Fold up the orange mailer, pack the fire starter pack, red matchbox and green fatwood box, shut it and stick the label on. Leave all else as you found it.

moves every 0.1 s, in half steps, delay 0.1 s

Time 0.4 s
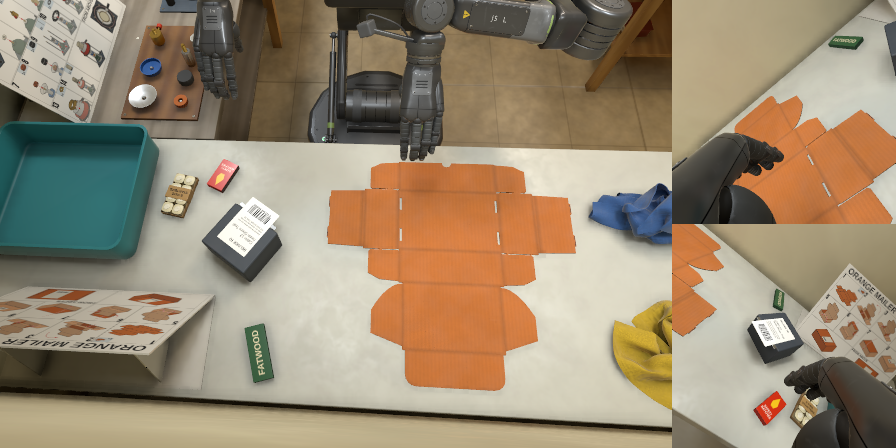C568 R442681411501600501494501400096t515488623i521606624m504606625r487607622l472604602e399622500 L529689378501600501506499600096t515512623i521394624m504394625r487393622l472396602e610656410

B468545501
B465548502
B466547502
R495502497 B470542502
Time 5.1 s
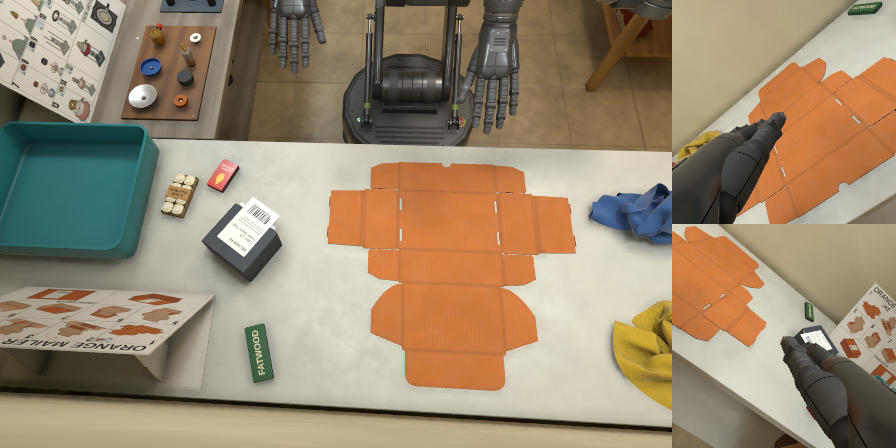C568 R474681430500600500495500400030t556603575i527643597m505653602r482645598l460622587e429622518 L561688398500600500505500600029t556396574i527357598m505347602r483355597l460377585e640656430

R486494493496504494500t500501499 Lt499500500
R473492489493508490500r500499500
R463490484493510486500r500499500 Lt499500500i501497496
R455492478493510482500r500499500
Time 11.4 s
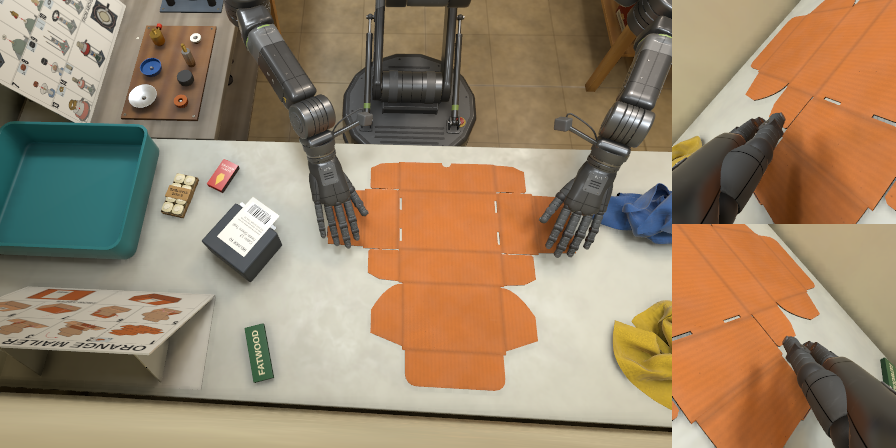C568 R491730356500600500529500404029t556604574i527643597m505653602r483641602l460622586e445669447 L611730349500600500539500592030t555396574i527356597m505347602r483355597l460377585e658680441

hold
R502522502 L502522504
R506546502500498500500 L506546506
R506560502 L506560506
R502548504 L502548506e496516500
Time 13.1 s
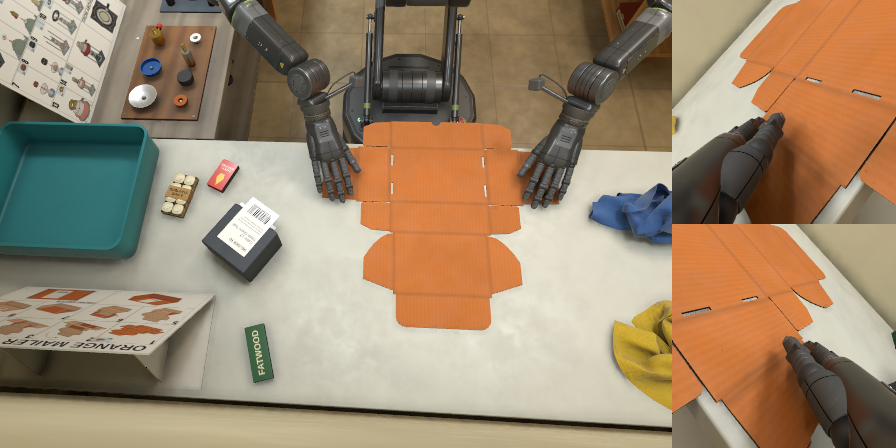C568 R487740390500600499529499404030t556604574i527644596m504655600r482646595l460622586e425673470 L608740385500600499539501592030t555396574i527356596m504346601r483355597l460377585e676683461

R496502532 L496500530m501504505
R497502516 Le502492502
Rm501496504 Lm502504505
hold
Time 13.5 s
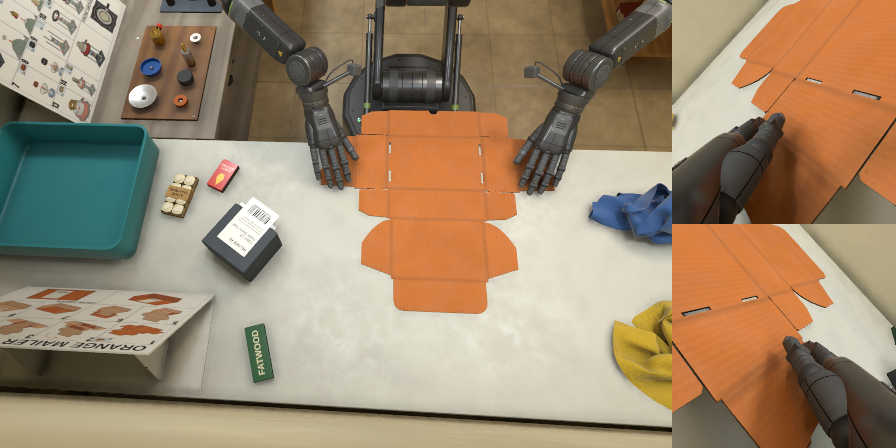C568 R486740395500600499529499404030t556604574i527644596m504655600r482645597l460622586e424673473 L607740390500600499539501592030t555396574i527356596m504346601r483355597l460377585e677681462

Rm501496505
R496490500502498500500m500494506 L496490502500500500500m502505505
R487470491500490500500i500499501m500494507 L488472505494500502500
R474456463498480498500m500495505 L460464510486500505500
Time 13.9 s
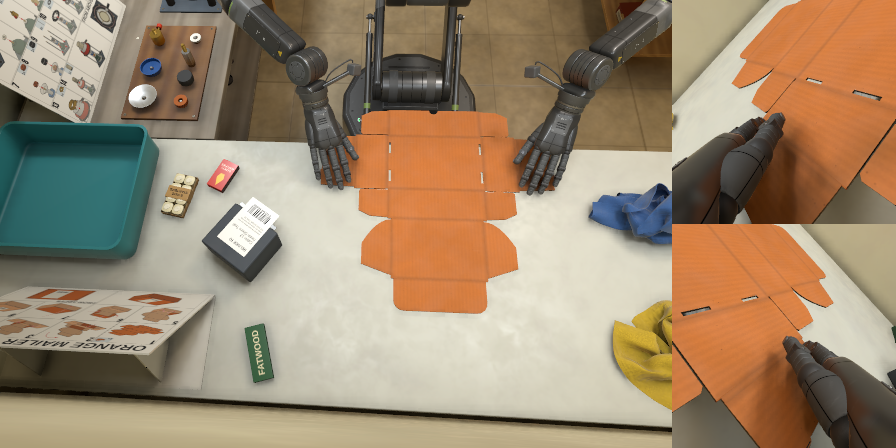C568 R486740395500600499530499405029t556604574i527644596m505653603r482645597l460622586e424672474 L607740390499600498539502592029t555396574i527356596m505348603r483355597l460377585e677681463

R460452426494470498500m500499501 L425470514476500503500m500499500
R453462400492462496500m500503497 L383490528470500504500m499497497
R450476391492458496500i500501500m500504496 L350508546468502506500m499497497e439566441
R453490400494458496500 L331522559468504508500e412588431
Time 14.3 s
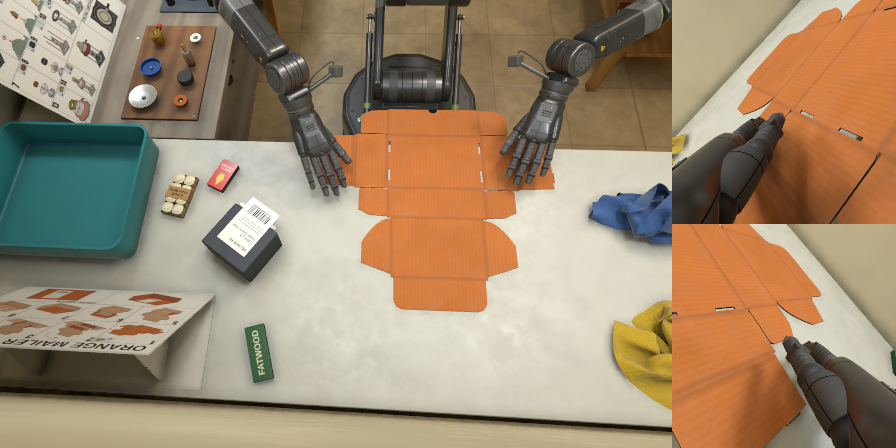C568 R478732381502600496549495413028t556604574i527643597m505651604r482645597l460622586e427670468 L591736393497598483538517591029t555396574i527356596m505348604r483355597l460377585e671688456

R459498412494460496500e547526435 L323532560466504506500e382606430
R468504424494464496500 L331538553468502504500e365612441
R479508437494472496500 L352542540474500503500m499500499e366598459
R490514454494478498500 L392542532482498503500e393576480
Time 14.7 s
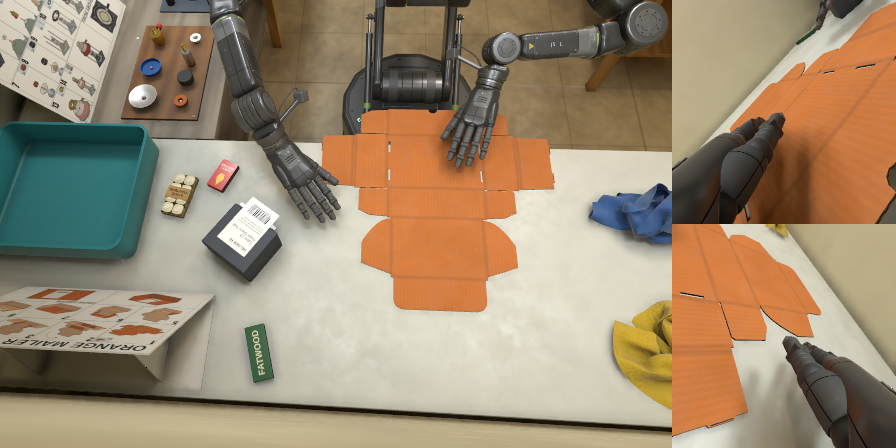C568 R471732364507600494569491428030t556604574i527644597m505653602r482645597l460622586e436676456 L558742402493593464539536585030t555396574i527356596m505347602r483355597l460377585e648708445

R496518466496482498500 L435540530488498501500e430554498
R503520476496486498500 L471532524484498499500e464538510
R511522483496490496500 L492526508472500500500e487530517
R517520489496494496500 L500520492462500502500e495526520
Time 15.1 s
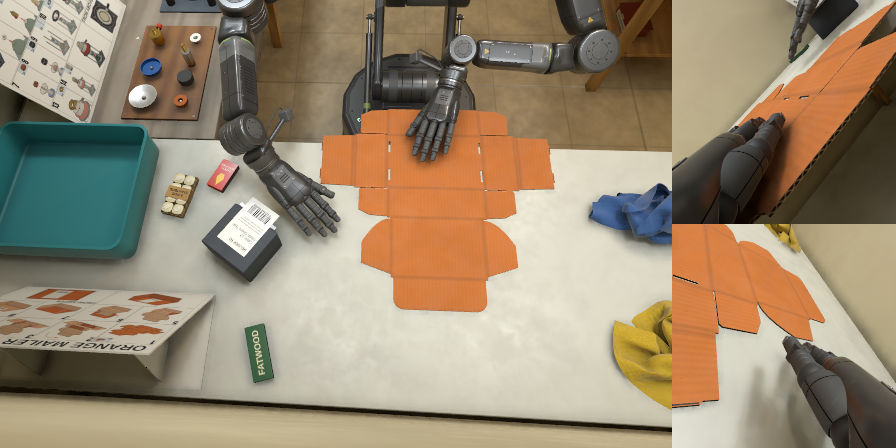C568 R471736357509599493576488436030t556604574i527644597m505653602r482645597l460622586e443680450 L546749406493589454538545581030t555396574i527356596m504347602r483355597l460377585e639716446

R524518491498494498500 L501518484456500502500t502500500e495526520
R536514490498494498500 L501516484456500502500
R553514489496494496500 L501514484458500500500t501500501
R575516484492494492500 L501510486468502500500
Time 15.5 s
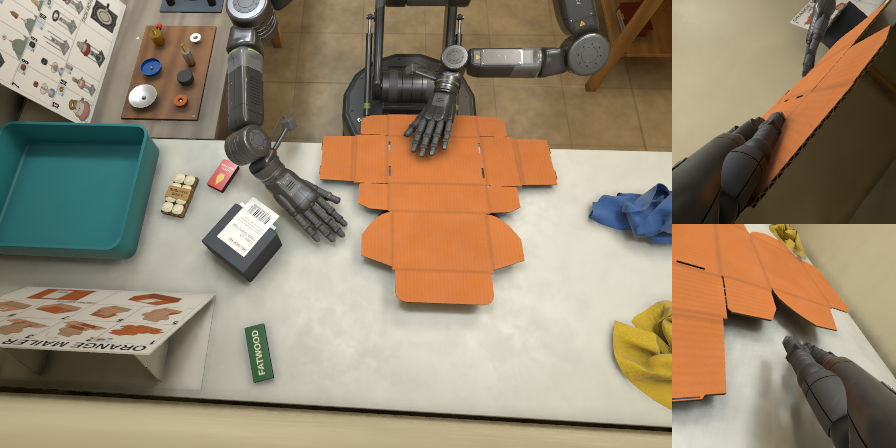C568 R476740355512599491579485440030t556604574i527644597m505653602r482645597l460622586e447683447 L546751403492572432537566566029t556396574i527356596m504347602r483355597l460377585e637721450

R599522481489492487500 L502506492
R615522478487492481500 L502502496494500500500t499500501
R623522477485490477500e557542477 Lt501501501
R605518484485492481500e551534481 L504500500
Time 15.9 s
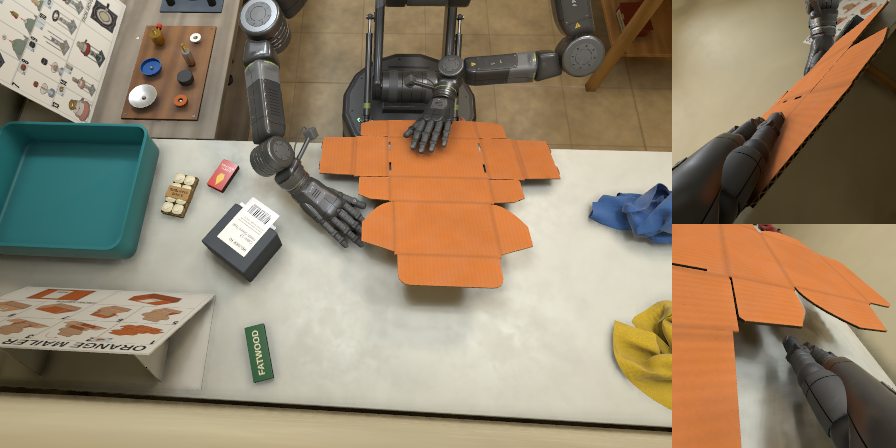C568 R495744351522596485579474445030t556604574i527644597m505653602r482645597l460622586e456691443 L545752401491564424537573558029t555396574i527356596m504347602r483355597l460377585e637722451

R574516492489494487500e538528490 L504500500t502501501
R540512500494498492500 L502494502512502499500t501501501
R516506503 L498482504536506500500e515472479
L498466502554508501500t501502501e522450467
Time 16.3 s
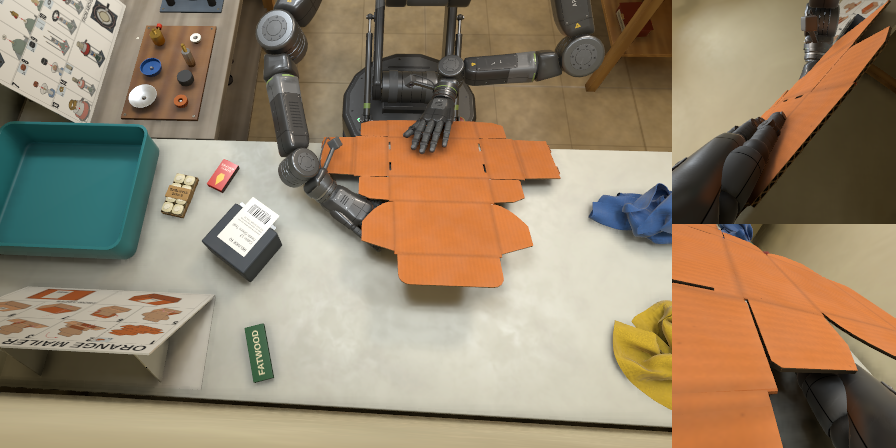C568 R508748349531593480579464450030t556604574i527644597m505653602r482645597l460622586e460695442 L546752402491568427537570561029t557396574i527356596m504347602r483355597l460377585e638721449

L500456502562508503500t500501501e522440461
L500464500556508503500t499500500e518444465
L500478498548506503500
L500498496536504502500t499499499m500501502
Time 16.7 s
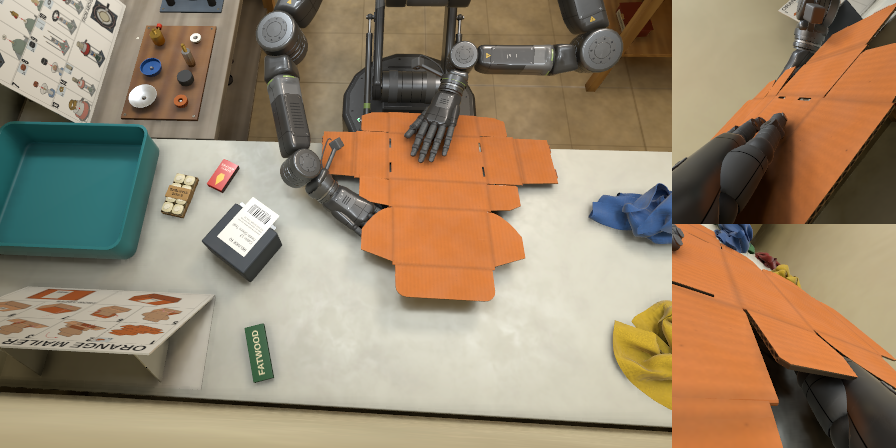C568 R508748349531593480578463450030t556604574i527644597m505653602r482645597l460622586e460695442 L545746402486589457540544580031t556397575i527356596m504346601r483355597l460377585e642710443

L502516498530502500500m500501502
L502526502522500499500m500501502r500501502
L502528504520500499500m501503504r500501502
Ri500500499 L502528504i500502502r499502503
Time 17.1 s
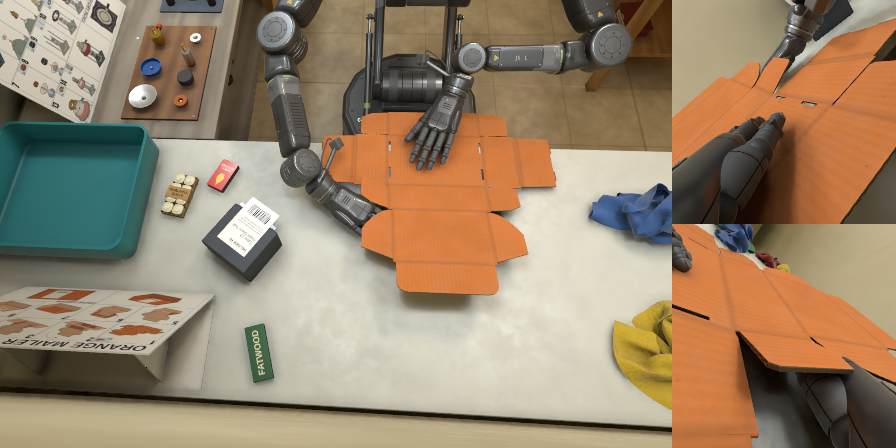C568 R508748349531593480579464450029t556604574i526643598m505653602r482645597l460622586e460695442 L545748403485595472540532586032t556396574i527355595m504343597r483352594l460377585e642709442

Ri500497503 Lr500504505
Ri500501498 Li500504504m501505507r499504505
L504518504512500495500m501506508r499505506
Ri501504494 Li500503504r499506507
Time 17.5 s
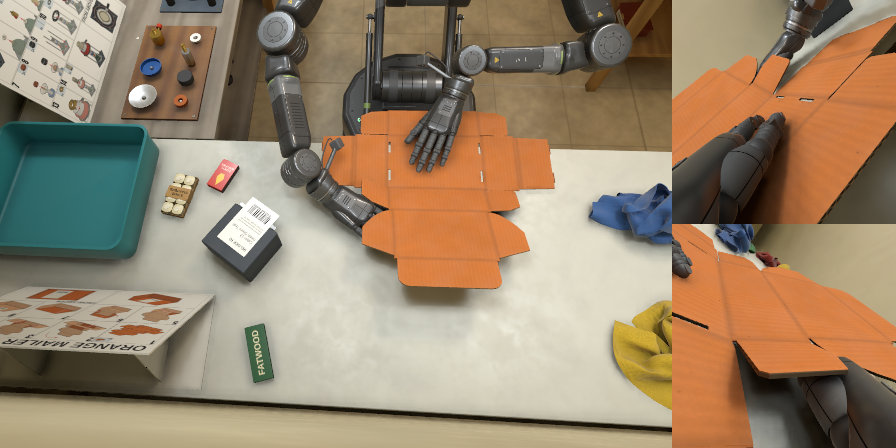C568 R508748349531593480579463450028t555604575i526640601m505653602r482645597l460622586e460695442 L545749403484595473540531586033t556396574i527354593m504342597r482352593l460376584e642709443

Ri501503495 Lm501507508
Ri501503495 Li500503505m501507508r499507508
R502490502500500498500i500503494 Li500505506r499508509
R507478510498498494500i500503494 Lm501509510l501501502
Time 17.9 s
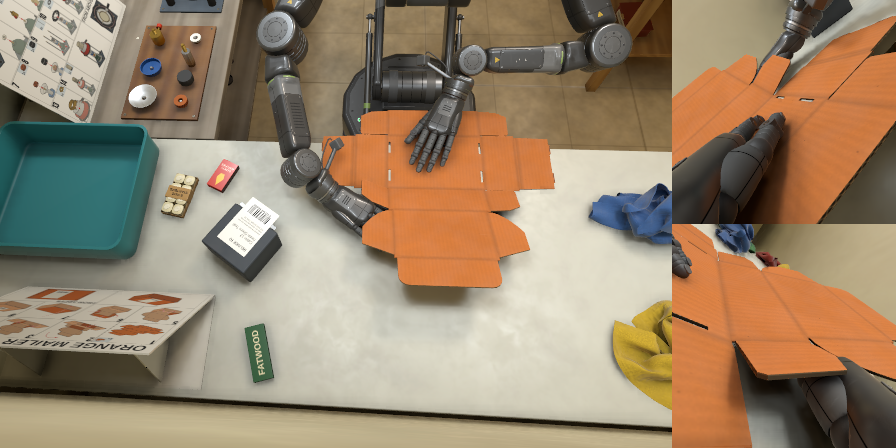C568 R508748349530593480579464450029t555604575i527641600m505653602r482645597l460622586e460695442 L545748403484595473540531586033t556396574i527354594m504343597r482352594l460377585e642709442

R511466519493494488500i500503493 L502520504i500506507m501510511r500509510
R512454529493486488500i500503493 Li500505506m501511511
R512454535498480492500t502501498i500501498 Li500506506m501511511r499509510
R510456544502474500500i500499502 Lm501511511
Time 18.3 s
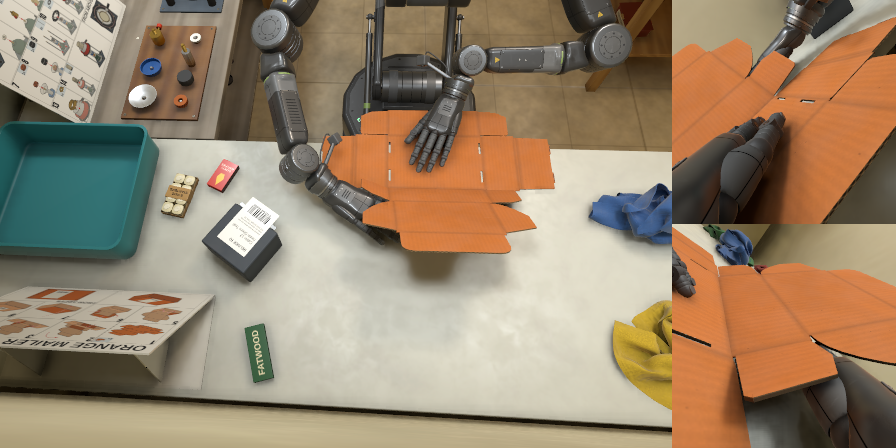C568 R510742353537590479579457456030t553604576i527644594m505653602r482645597l460622586e455695445 L545748402484595473540532586031t556396574i527356596m504345599r483354596l461377586e642709442

R509464550504470508500t503500497 Li500505505r499509509l499499498
R505478556505468514500t502501497i500499502
R503490558505470518500t505499498e484472501 Lm501511511
R503502554503474516500e484478503 Ll500499498
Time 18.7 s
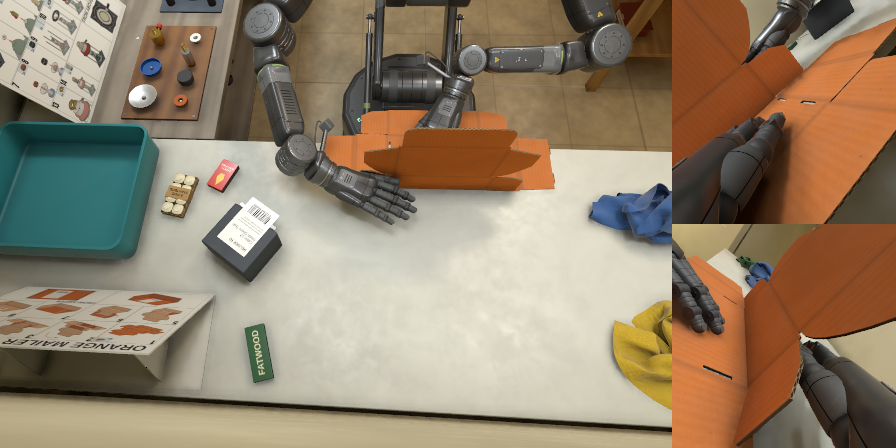C568 R511737362536593488588462471028t552606574i527644596m505653602r482645597l460622586e452691446 L545748402484595472540532586030t556396574i527357597m504346600r482355597l460378587e642709442

R502508544499478514500t507498499 Lm501511512r500509509
R504516534494484508500t512496500 Lm501510511l500501500
R503518524492488506500t515495501 Lm501511512l499498498
R503518516t516495501
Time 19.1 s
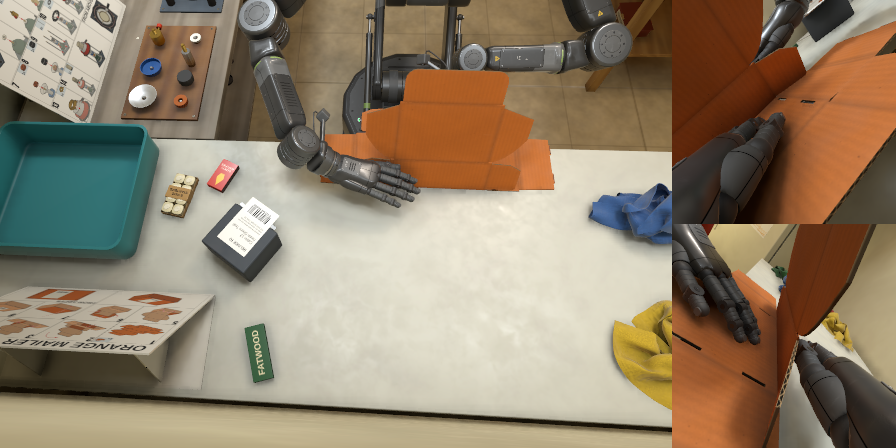C568 R511737369531595491593468481026t546608572i527644596m505653602r482645597l460622586e450689447 L545748403483594472540533586029t556396574i527358598m505346602r483356598l461380588e642709443

R500506504t512495501 Li499503504m500511511r499508508l499498496
R498496492502502500500t510495501 Ll500498497
R497488480506508498500 Li499503503m499511511
R496488462506516492500t507496501 Lr499507508
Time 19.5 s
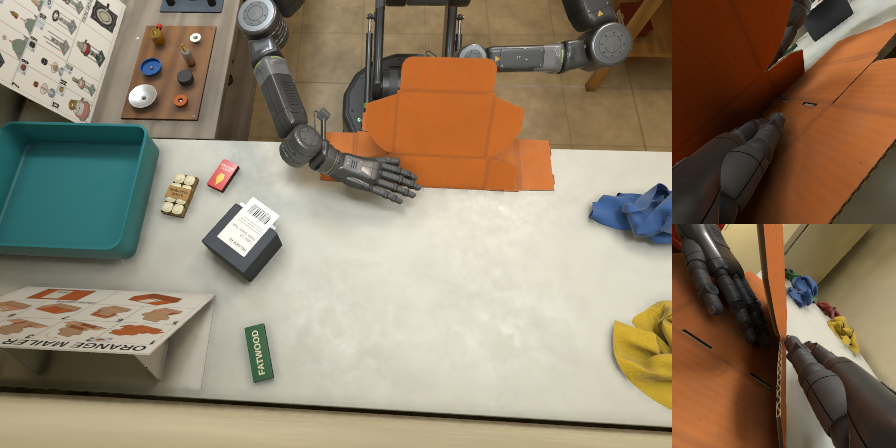C568 R511738369530595491593469482030t558603573i527644596m505653602r482645597l460622586e451689446 L545748403483594472540533585029t556396574i527357598m505346602r483356598l460379587e642709443

R495490448501524488500t504497501 L504522504i499502503
R497502444495528484500t504497501 L504502504i499502502
R487510447493530486500t500499501 L506480506512498495500
R434508467500528502500t497501501 L509468522494496504500r499508508e510496503
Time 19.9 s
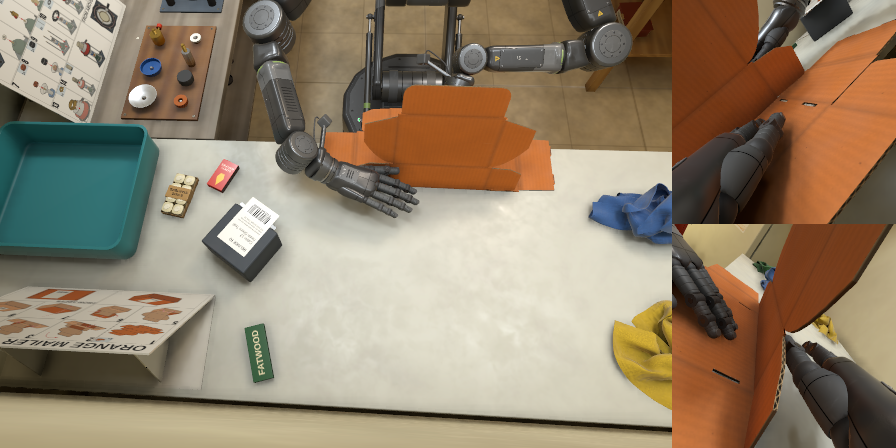C568 R511737360536592487587461468033t563600574i527644596m505653602r482645597l460622586e455692445 L545747403484595473540531586028t556396574i526359599m505348604r483357600l461378587e642708442

R373490493507528520500t496502500e447464525 L516468543473492517500i500499499m499509508r499506506e526524531
R342470533511532527500t497502500e407442555 L522478567456492530500i501497497m499500500r500499498e539552564
R349462562513534527500t496503499e392436580 L528490577450492537500m500493493r501495495e547566590
R381452591515538521500t496502500e389434602 L532496582448494539500m500491491r501494494e549562599
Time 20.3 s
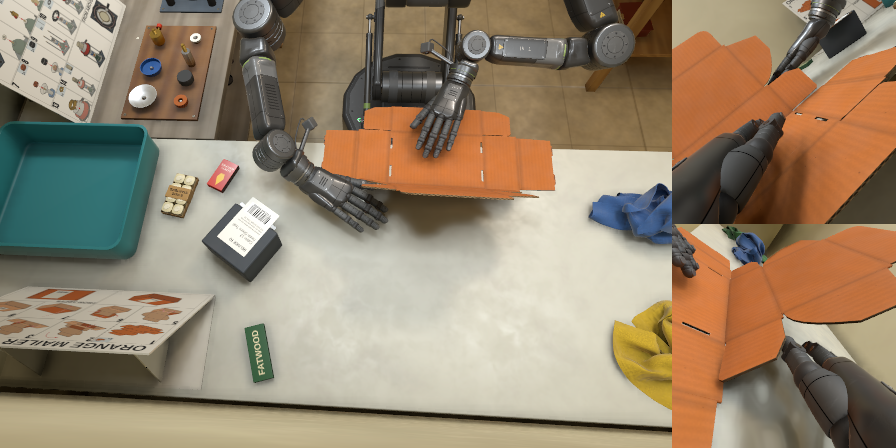C568 R488735360523596486582473450032t559602575i527644596m505653602r482645597l460622586e440683454 L548741410474586455532551580024t556396574i526358598m504356611r482363605l461378587e649715452

R419440604513542515500e400430614 L534496582450496535500m501492492r500494493e545550596
R448430617511546511500e412430623 L539496584452498533500e538532578
R485424625512546507500t501500500e432436618 L541492586447498529500m500498498e532522566
R521422629514548501500 L547488586441500529500r500499499e525516559
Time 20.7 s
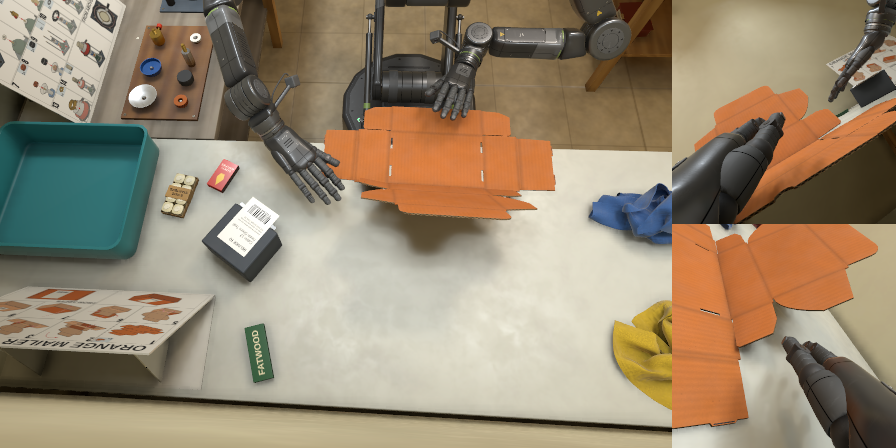C568 R472724379510599488567485427030t556604575i527644596m505653602r482645597l460622586e422671476 L554739424459560431515579559030t556396574i527357597m505346602r482356598l461378587e656722467

R552436613514544499500 L548484566434514532500e530496536
R563454589514540501500t499500500 L548484537430532532500e532474504
R549476551510526501500t498501500 L533490514445532521500
R527490521506514502500 L516496505472520509500
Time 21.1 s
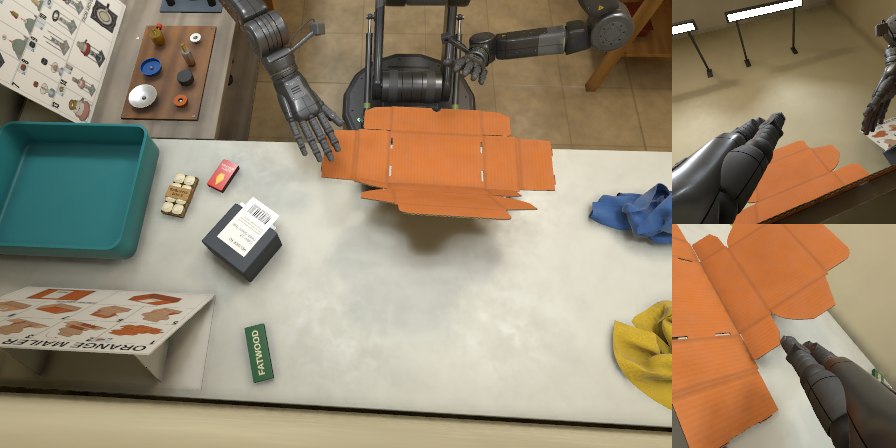C568 R480714400506600494544492411031t558603574i527644596m505653602r482645597l460622586e419666486 L562735434443518419502598520030t556396574i527357597m504346602r482355597l461378587e662720471

Rt499500500
hold
hold
Rt500501500
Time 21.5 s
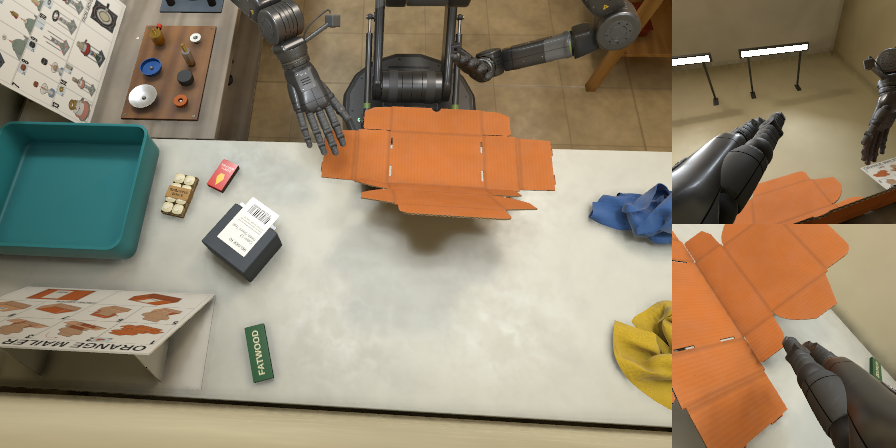C568 R481713401506600495541493409030t556603574i527644596m505653602r482645597l460622586e419666486 L562735434439512422501599514030t556396574i527357597m504346602r482355597l461378587e662719470

hold
L502500502
hold
hold
Lt501501501i500501501
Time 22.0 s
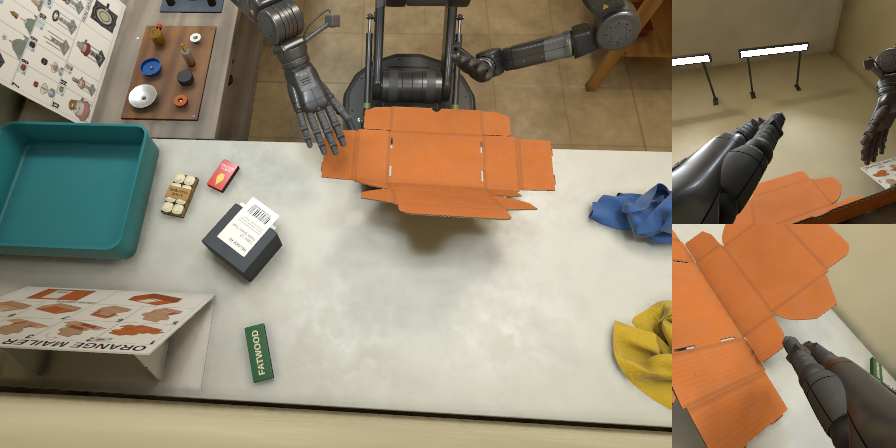C568 R481713401506600496541493409030t556604574i527644596m505653602r482645597l460622586e419666486 L562735434439512422501599514030t556396574i527357597m504346602r482355597l461378587e662719470

Lt516514509i498507508m500505505r501501501
Lt523541526i496520518m500516513r502509509l501500500
Lt507570542i495528522m500529519r503520517l504506507
R502498502 L502498502t467589543i496528518m500534516r504528519l508513512
Lt445577526m500528510r503521513l509514512
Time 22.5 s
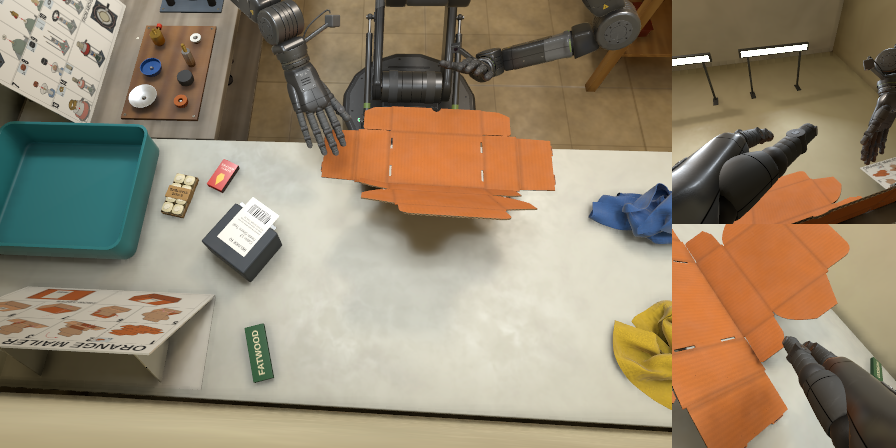C568 R481713401506600496541494409030t556604574i527644596m505653602r482645597l460622586e419666486 L562735434439512422501599514057t574446607i522379617m504369618r484369610l463382591e662719470

Lt454549508i499511505m500519505r502517507l507510508
R502498500 Lt472524498m500509502r501511504
Li500502501l501503502
L504500492500502500500t493496500i500504502m500506500r500508501l501504503
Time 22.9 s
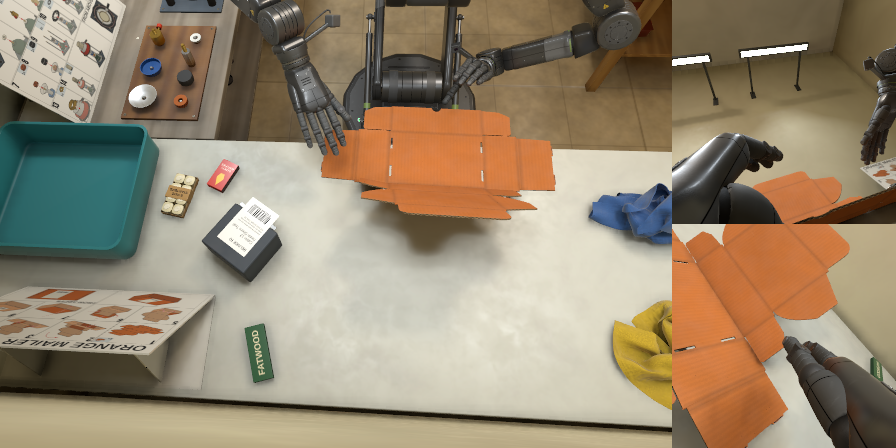C568 R482713401506600496541494409030t556604574i527644596m505653602r482645597l460622586e419666485 L563735435439512422501599514096t520510624i521394624m504393625r487391621l471395601e662719470

L511504473498506500500t496492501i500505501l501504503
L514506453498508500500t498492501m500505500r500506500
L509508439t499495500i500506500m500505500r500506500l501502501
L501506440t500496500i500505500m500505500r500506500l500504502
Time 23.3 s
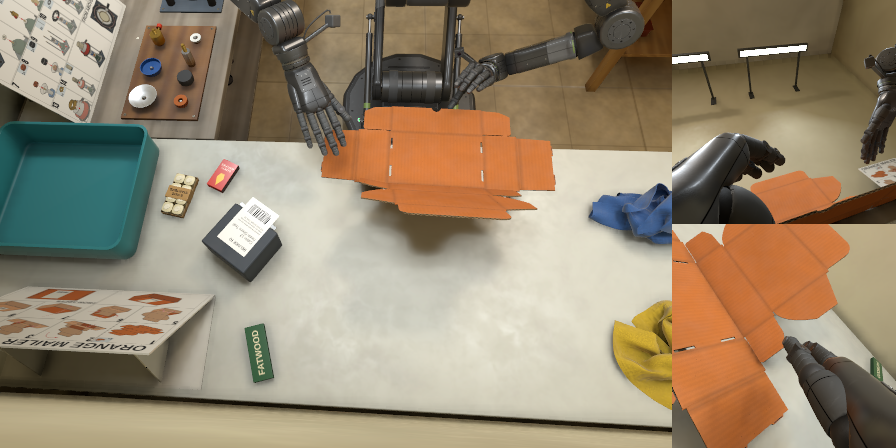C568 R482713400506600496541493409030t556604574i527644596m505653602r482645597l460622586e419666485 L564736429436511424501599513089t515503625i521399625m504399625r487399621l472399604e663717468

L497502448t500496500i500505500m500505500r500506500l500504502
L498498466t500496500i500505500m500505500r500506500l500505502
L499496482t500496500i500505500m500505500r500506500l500505502
L500498496t500496500i500505500m500505500r500506500l500503501
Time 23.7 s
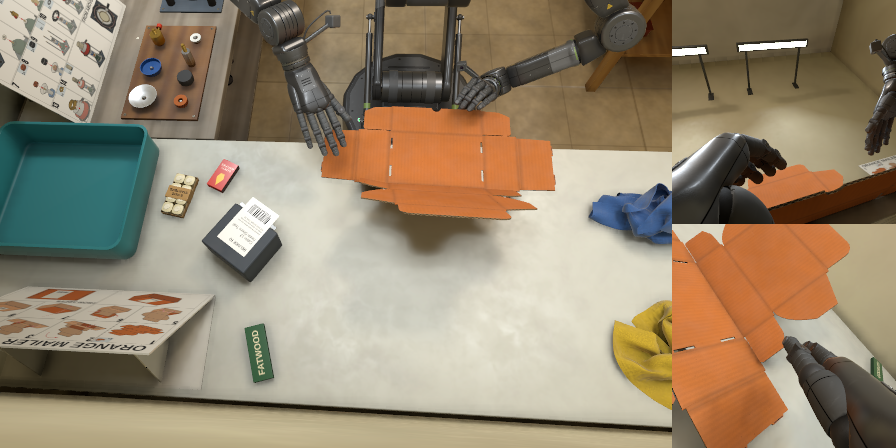C568 R482713400506600496541494409030t556604574i527644596m505653602r482645597l460622586e419666485 L564736420436511424501599513077t515498625i521407625m504405625r487407621l472405607e661716465

Lt500496500i500505500m500505500r500506500l500504502
Lt500496500i500505500m500505500r500506500l500509501
Lt500496500i500505500m500505500r500505500
Lt500496500i500505500m500505500r500505500
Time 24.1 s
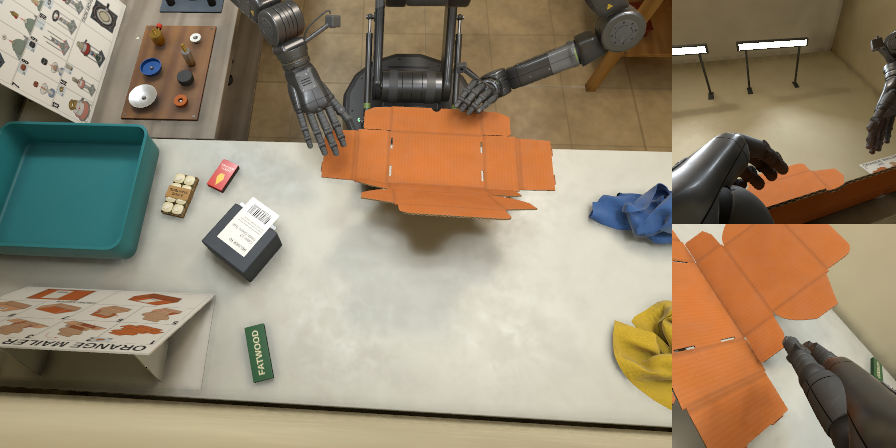C568 R482713400506600496541494409030t556604574i527644596m505653602r482645597l460622586e419666485 L563736419436511424501599513066t515493625i521413625m504411625r487414621l472414609e661716465

Lt500496500i500505500m500505500r500505500l500505500
Rt504497502i500498503m500499501 Lt500496500i500505500m500505500r500505500l500506500
Rt519480512i498489512m500492507r501497503 Lt500496500i500505500m500505500r500505500l500506500
Rt521451530i496477520m500481515r502488511l502497504 Lt500496500i500505500m499505500r500505500l500506500
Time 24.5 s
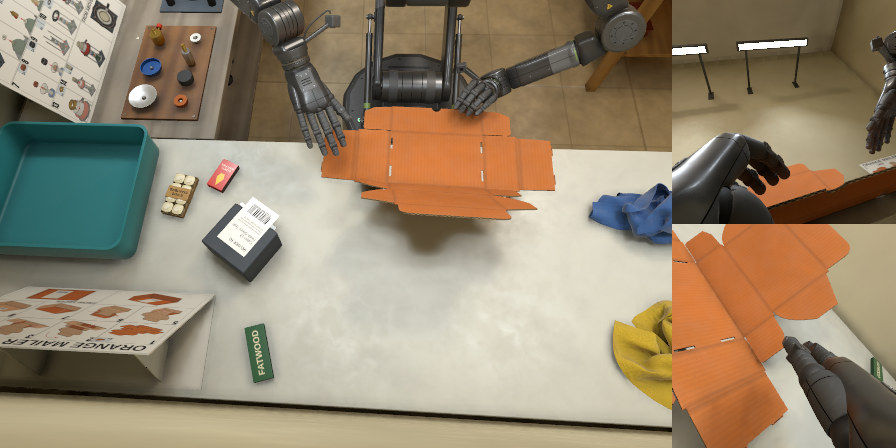C568 R482713400506600496541494409030t558603575i527643598m505653603r482645597l460622586e419666485 L563736419436511424501599513055t515489625i521419625m505417625r487420621l472421609e661716465

Rt499424544i495469522m499468519r503481516l506492510 Lt500496500i500505500m499505500r500505500l500506500
Rt456410539i497478514m499466514r504468520l510485514 Lt500496500i500505500m500505500r500505500l500506500
Rt441427521i498483508m500472508r503475513l509488511 Lt500496500i500505500m500505500r500505500l500505500
Rt454460505r502482507l505493505 Lt500495500i500505500m500505500r500505500l500505500
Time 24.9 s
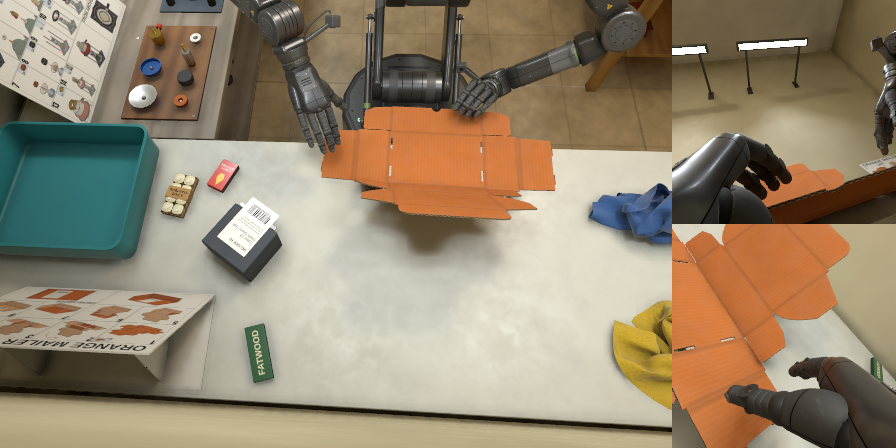C568 R482713400506600496541494409083t550517624i522613621m504616623r486619618l468612597e419666485 L563736419436511424501599513045t515484625i521425625m504424625r487426621l472428609e661716465

Rt479482497r501493502l502496503 Lt500495500i500505500m500505500r500505500l500505500
Rt492493498l501497502 Lt500495500i500505500m500505500r500504500l501505500
Rl501499501 Lt500495500i500505500m500505500r500504500l501505500
Lt500495500i500505500m500505500r500504500l500505500
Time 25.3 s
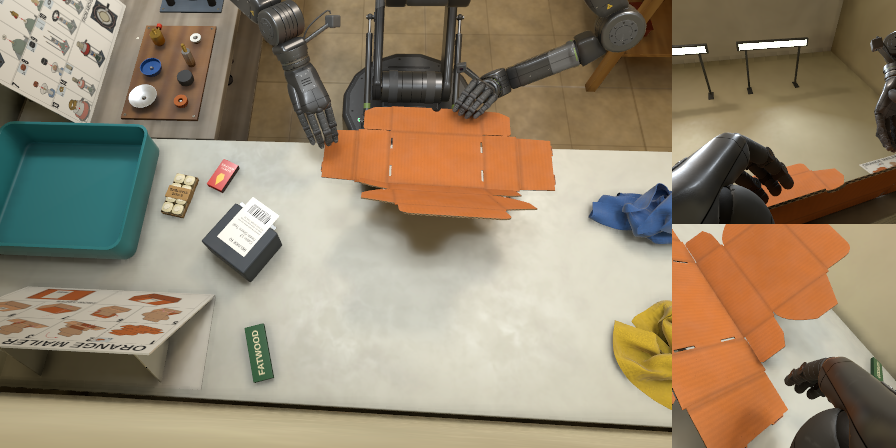C568 R482713400506600496541494409096t516489623i521606624m504607625r487607621l471604603e419666485 L563736419436511424501599513033t515479625i521432625m504430625r487432621l472434609e661716465

Lt500495500i500505500m500505500r500504500l500505500
Lt500494500i500505500m500505500r500504500l500505500
Lt500494500i500505500m500505500r500504500l500505500
R512500507500504498500t500510502i500490502m500494501r500495500l500496502 Lt500494500i500505500m500505500r500504500l500505500
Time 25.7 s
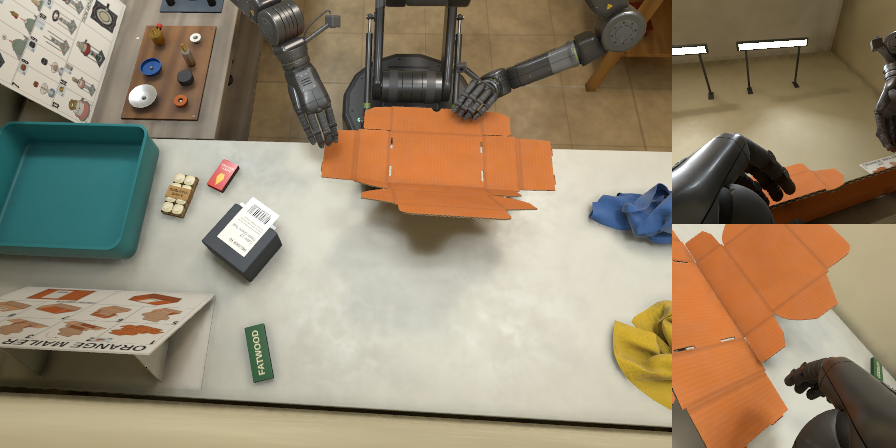C568 R482713400506600496541494409096t515488623i521606624m504606625r487607622l472604602e419666485 L563736419436511424501599513020t515472625i521438625m504436625r487437621l472441609e661716465

R533508516500514496500t500515502i500484502m500488501r500489500l501492504 Lt500494500i500505500m500505500r500504500l500505500
R551516525500524494500t500515501i500484501m500488500r500488500l501492504 Lt500494500i500505500m500505500r500505500l500504500
R560520527500530494500t500511500i500488500m500489500r500488500 Lt500494500i500506500m500506500r500505500
R564520529500530492500t500509500i500489500m500489500r500488500l500494503 Lt500494500i500506500m500506500r500505500l501500500
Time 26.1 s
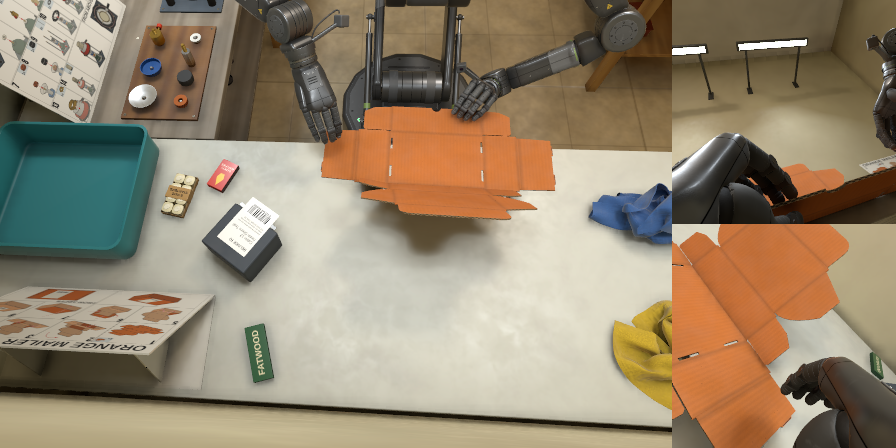C568 R488716403508600495531493405074t515503625i521589626m504595625r488595622l473597606e420667483 L563736419436511424501599513007t515465625i521444626m504442626r487443621l472446609e661716465

R562520527500530492500t500511500i500488500m500488500r500488500l500491503 Lt499494500i500505500m500506500r500505500
R551516523500524494500t500512500i500488500m500488500r500488500l500490502 Lt500494498i500504499m500502499l501501500
R531508514t500509500i500488500m500488500r500488500l500488501 Lt502479491i499511495m501505497r501503499
R512500505500506498500t500509500i500488500m500488500r500488500 Lt504466482i499517491m501509495r501506497l500502499
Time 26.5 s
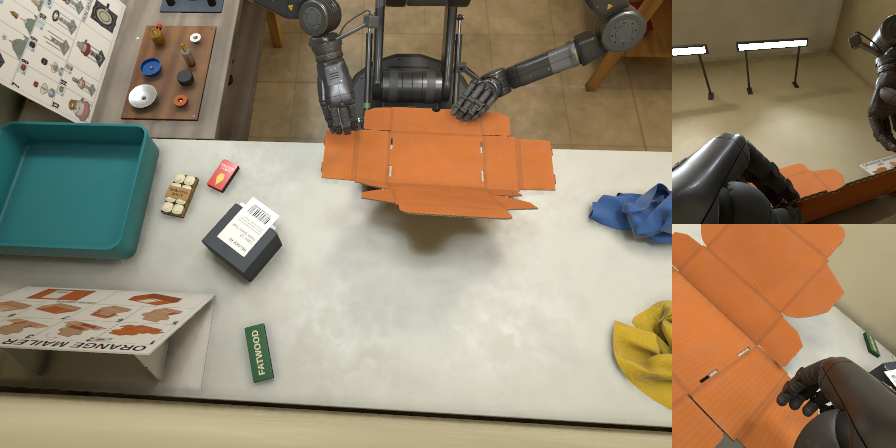C568 R498719408511599493514491401047t515515625i521575626m504580626r488580622l473584611e422669477 L563736419436511424501599513000t515462625i521448626m504446626r487446622l473446609e661716465

Rt500509500i500494500m500487500r500488500 Lt506461477i499520489m501510494r501507497l500503499
R500498502500500500500t500510500i500495500m500494500r500495500l499495499 Lt505463478
R500498502t500504500m500494500r500495500l500491499 Lt506463479i500521490m500511494
Rt500505500r500496500l500490500 Ll501503499
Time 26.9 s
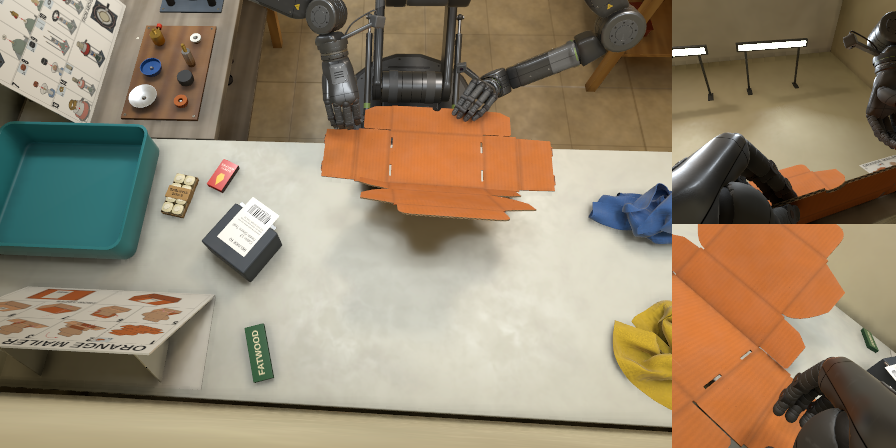C568 R499720408512599493513491401026t515526625i521566626m504568626r488568622l472576610e422669477 L563736419436511424502599513000t515460624i520448625m505447625r487446622l472446609e661716465

Rt500505498i500497499m500497499l500493500
Rt500502500i500499500l500499500
Rt500501500l500498500 L500500502502500502500
Ri500501500l500499500
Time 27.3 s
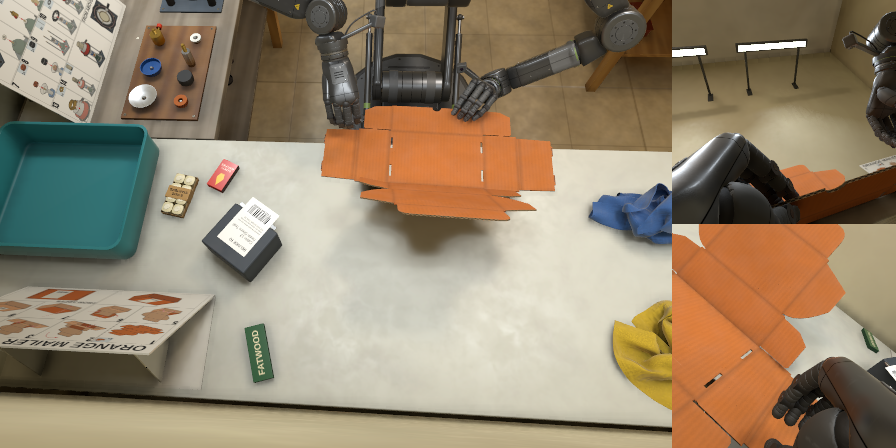C568 R499720408512599493513491401020t515529625i521564626m504564625r488564622l472568609e422669477 L563736419436511424502599513000t515460624i521449625m503447625r487446622l472447609e661716465

hold
hold
R500498496 L500488494522500501500
R499498490 L499476486542502498500e528464500
R499498484 L501460476564502497500e542444498
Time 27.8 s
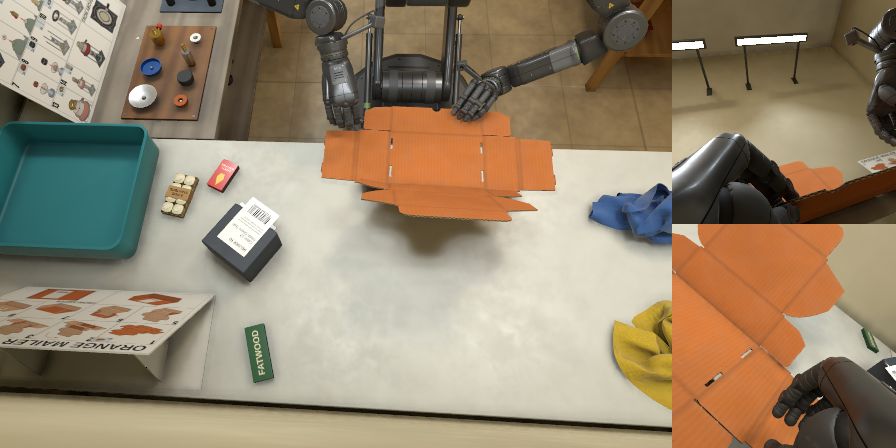C568 R499719407512599493513491401020t515529625i521564625m504564625r488564622l472567609e422669476 L563735418436520426502597524000t515460624i521449625m503447625r487446622l473447609e664714465

R499498480500498500500 L500456470574502494500e544442506
R499500480 L498456466576502494500e538446504
R499498482 L496460466572504494500e527444489
R499498484 L496466466568504496500e516436469
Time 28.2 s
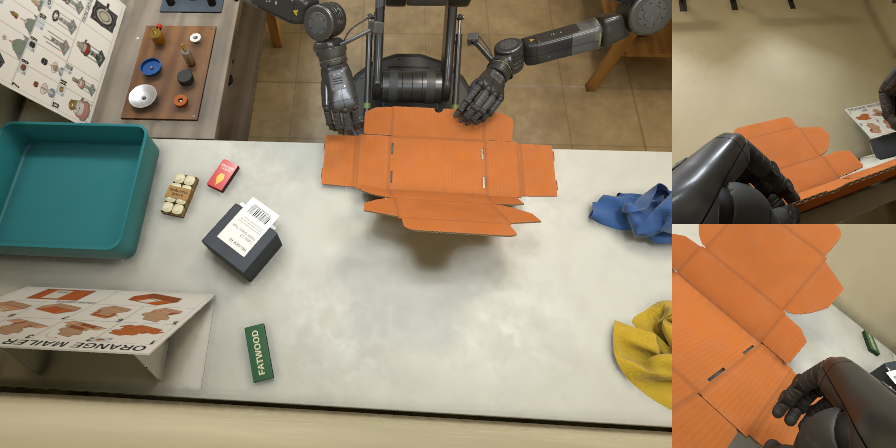C568 R499720403512599493514492401020t515529625i521564625m504564625r488564622l472567609e423668474 L563728412437554444507576564000t515461624i521450625m503447625r487446622l473448609e671703465

R499498482 L496470464566502496500e508426458
R499496482500498500500 L498472460566502494500e499416450
R499498484 L498478458566502492500e493408446
R499498486 L498482456566502492500e487406447
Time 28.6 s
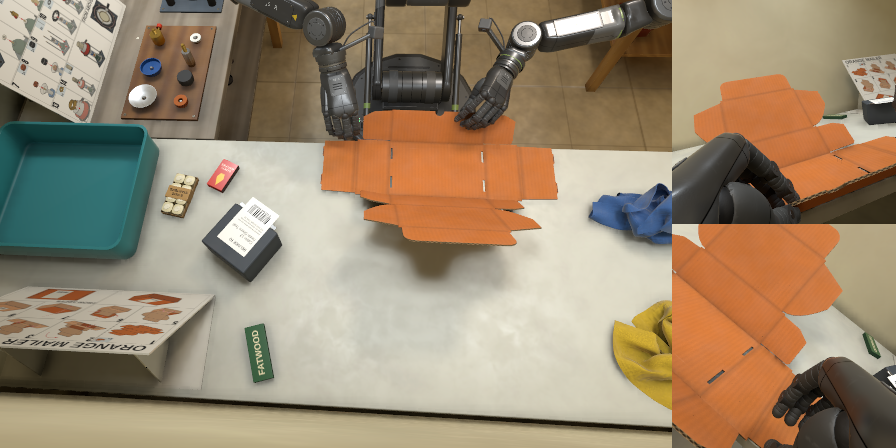C568 R498720400512599494514492401020t515529625i521564625m504564625r488564622l472567609e424668473 L562724406439574471511544589000t515461624i521450625m503447625r487447621l473448609e671688456

R499496484 L496482456564502493500e481402449
R499496486 L498484456562502493500e473402451
R499498486 L498488456560502493500e465406454
R499498486498498500500 L498490456558500493500t506461478i498519490m502509496r501506497l499500500
